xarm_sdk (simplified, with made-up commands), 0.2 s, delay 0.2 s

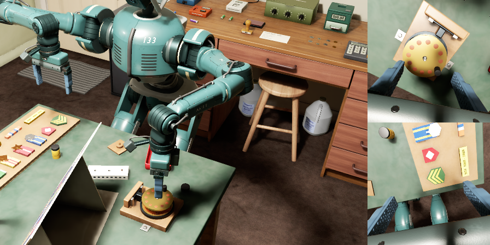R 390 -147 961, 0 0 -100, 0 -100 0, 110. L 560 341 884, 1 -1 -100, -94 -34 -1, 79. Base. Camera 1350 741 1707, -75 -33 -57, -43 90 5
right.set_servo_cartesian([389.7, -147.4, 960.9, -180.0, 0.0, 0.0])
right.set_gripper_position(850)
left.set_servo_cartesian([559.7, 341.4, 884.3, -179.6, -0.5, -69.9])
left.set_gripper_position(611)
base.move(0.0, 0.0, 0.0)

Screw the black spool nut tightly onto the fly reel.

right.set_servo_cartesian([389.7, -147.3, 960.9, -180.0, 0.0, 0.0])
left.set_servo_cartesian([480.2, 365.0, 887.8, -179.8, -0.7, -56.2])
left.set_gripper_position(348)
base.move(-0.2, 0.0, 0.0)
